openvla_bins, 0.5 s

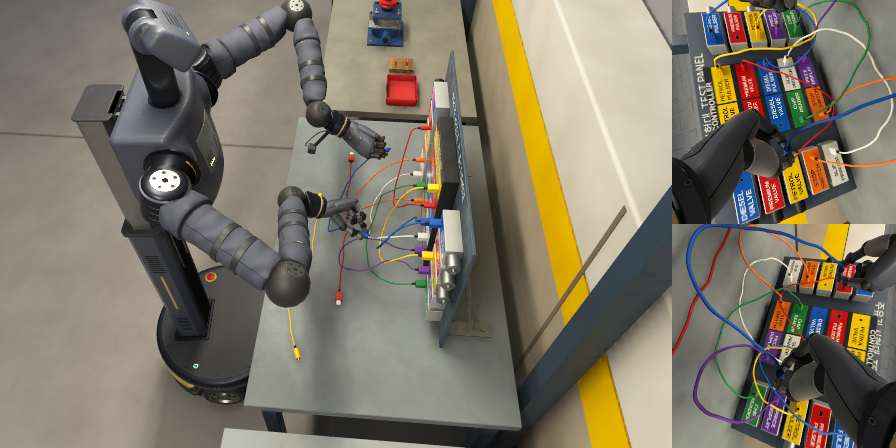R 70 23 1390, 65 74 14, 60 -62 50, 1, tips 15 36 124, 16 60 126, 6 45 64, -10 42 57, -22 41 52. L 135 -215 1492, 71 3 71, -51 -68 54, 1, tips 15 -36 124, 16 -59 126, 7 -45 63, -10 -43 56, -22 -42 51. Base. Camera 1260, 0 -62 -78

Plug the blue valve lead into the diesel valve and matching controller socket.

175 57 158 127 92 81 0 129 133 126 129 124 126 128 128 127 128 129 128 128 129 127 170 83 107 129 162 170 0 128 128 128 128 128 128 128 128 128 128 128 128 128 128 128 128 128 128
